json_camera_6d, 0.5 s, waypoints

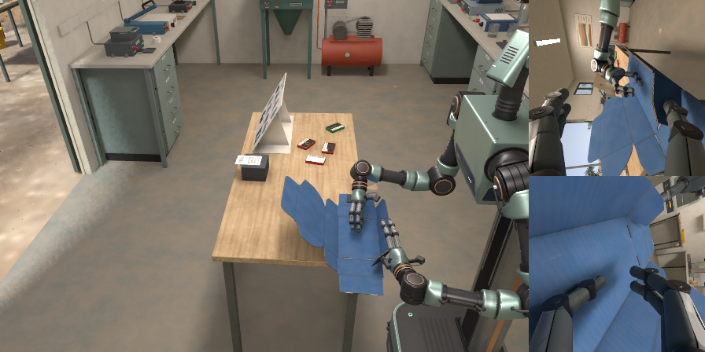R 353 196 1686, -12 93 -34, -41 -36 -84, 32, tips 0 -23 144, 12 26 147, -12 26 146. L 404 220 1479, -10 -44 89, 5 89 45, 126, tips 0 76 145, 12 -74 147, -12 -74 147. Base. Camera 1955, -4 -83 -56
{"right": {"position": [0.353, 0.196, 1.686], "rotation": [0.906, -0.033, -0.423, -0.405, -0.361, -0.840], "gripper": 0.032, "thumb": [0.000, -0.023, 0.144], "index": [0.012, 0.026, 0.147], "middle": [-0.012, 0.026, 0.146]}, "left": {"position": [0.404, 0.220, 1.479], "rotation": [0.994, -0.087, 0.067, 0.048, 0.893, 0.448], "gripper": 0.126, "thumb": [0.000, 0.076, 0.145], "index": [0.012, -0.074, 0.147], "middle": [-0.012, -0.074, 0.147]}, "base": [0.000, 0.000, 0.000]}

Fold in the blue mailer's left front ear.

{"right": {"position": [0.356, 0.206, 1.693], "rotation": [0.900, -0.047, -0.432, -0.420, -0.355, -0.835], "gripper": 0.069, "thumb": [0.000, -0.060, 0.146], "index": [0.012, 0.026, 0.147], "middle": [-0.012, 0.026, 0.147]}, "left": {"position": [0.388, 0.193, 1.504], "rotation": [0.997, -0.068, 0.038, 0.044, 0.893, 0.448], "gripper": 0.126, "thumb": [0.000, 0.074, 0.145], "index": [0.012, -0.074, 0.147], "middle": [-0.012, -0.074, 0.147]}, "base": [0.000, 0.000, 0.000]}
